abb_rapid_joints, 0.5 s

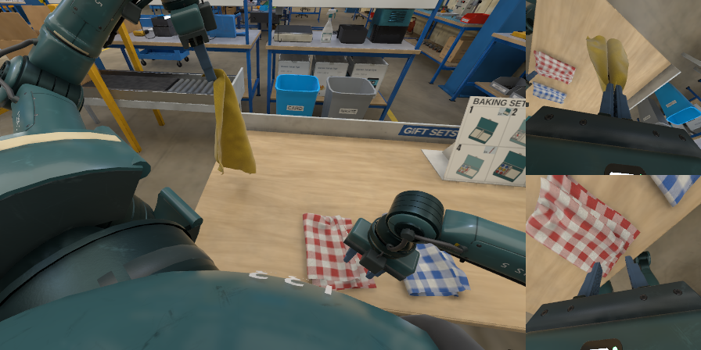R joints 83 18 -101 108 -100 77 -89, 358 -4 94, 0 4 -100, 1 -100 -4, 42. L joints 102 85 -62 105 -80 115 -10, 360 446 402, 22 -4 -98, 54 84 9, 3. Torso joints 426. Base. Head 41 46. Camera 90 53 555, 52 46 -72, 66 -75 0
T_ROB_R: MoveAbsJ [83.1,17.9,-101.2,108.1,-100.4,77.5,-88.9], vmax, fine, tool0;
T_ROB_R: g_MoveTo 42.2;
T_ROB_L: MoveAbsJ [101.8,84.9,-62.5,105.1,-80.4,114.9,-10.2], vmax, fine, tool0;
T_ROB_L: g_MoveTo 2.7;
Set_torso [425.8];
Set_base [0.0,0.0,0.0];
Set_head [41.3,45.7];

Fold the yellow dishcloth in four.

T_ROB_R: MoveAbsJ [83.1,18.0,-100.9,108.2,-100.2,77.7,-88.9], vmax, fine, tool0;
T_ROB_L: MoveAbsJ [146.7,84.0,-104.9,105.8,-74.0,115.4,-10.9], vmax, fine, tool0;
T_ROB_L: g_MoveTo 0.0;
Set_torso [423.2];
Set_base [0.0,-0.3,0.0];
